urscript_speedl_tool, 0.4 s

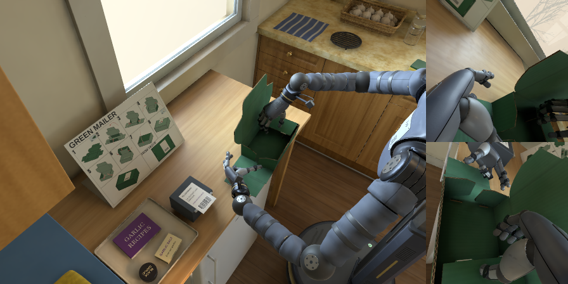R 253 982 926, 1 100 2, -89 2 -46, 54, tips 18 12 125, 21 81 125, 5 81 125, -13 81 121, -28 83 109. L 120 999 768, 55 7 83, 82 -22 -52, 96, tips 7 29 114, 22 -118 119, 4 -108 125, -10 -40 66, -23 -39 59. Base. Camera 1957, 0 76 65, 100 0 0

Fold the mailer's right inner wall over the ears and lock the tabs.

speedl(in_tool([-0.001, 0.000, 0.007, 0.00, 0.00, 0.00]), a=5) # right
rq_move(108) # right
set_thumb([0.000, 0.000, 0.000]) # right
set_index([0.000, 0.000, 0.000]) # right
set_middle([0.000, 0.000, 0.000]) # right
set_ring([0.000, 0.000, 0.000]) # right
set_little([0.000, 0.000, 0.000]) # right
speedl(in_tool([-0.003, 0.001, 0.053, 0.02, 0.01, 0.26]), a=5) # left
rq_move(0) # left
set_thumb([0.000, 0.000, 0.000]) # left
set_index([0.000, 0.000, 0.000]) # left
set_middle([0.000, 0.000, 0.000]) # left
set_ring([0.000, 0.000, 0.000]) # left
set_little([0.000, 0.000, 0.000]) # left
set_base([-0.001, 0.000, 0.000])
